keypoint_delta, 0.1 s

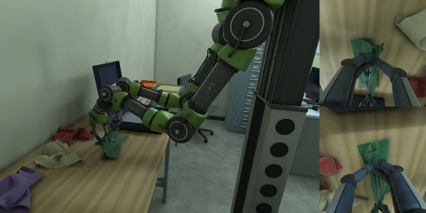R -229 452 1007, 7 100 -3, 98 -7 -18, 0, tips 0 -5 146, 12 4 148, -12 4 147. L -252 452 842, 7 100 0, -98 7 17, 0, tips 0 7 146, 12 -5 146, -12 -5 147. Base. Camera 1356, 1 31 95, 100 -5 0

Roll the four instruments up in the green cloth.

R507489501504500498504499498t500531479i500474485m500476486 L505488499501501502510500501t500469480i500523486m500526485 B500500500
